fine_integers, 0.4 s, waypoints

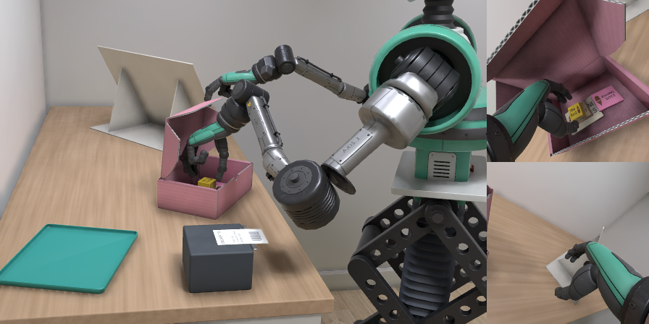R 566 -190 1012, 33 2 -94, 94 8 34, 66, tips 15 6 125, 24 87 126, 6 87 125, -10 40 66, -21 39 60. L 485 116 936, -1 2 -100, -100 3 1, 47, tips 15 -16 124, 24 -78 126, 6 -78 126, -10 -40 66, -21 -40 59. Base. Camera -6 1339 1403, 30 -90 -31, -94 -33 5
56612,-18994,101222,19535,21207,3592,6572,1507,621,12489,2360,8668,12557,591,8717,12543,-1028,3983,6608,-2145,3863,5959,48464,11645,93585,-21899,22458,288,4710,1492,-1586,12427,2410,-7779,12566,648,-7813,12570,-974,-4025,6626,-2150,-3957,5911,0,0,0

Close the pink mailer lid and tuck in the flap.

56598,-19028,101227,19534,21206,3595,6540,1523,628,12492,2355,8582,12477,590,8721,12539,-1035,3972,6606,-2104,3913,5913,44406,14554,97113,-21882,22485,321,4680,1489,-1616,12424,2406,-7785,12563,644,-7808,12574,-975,-4028,6641,-2132,-3955,5873,14,10,0
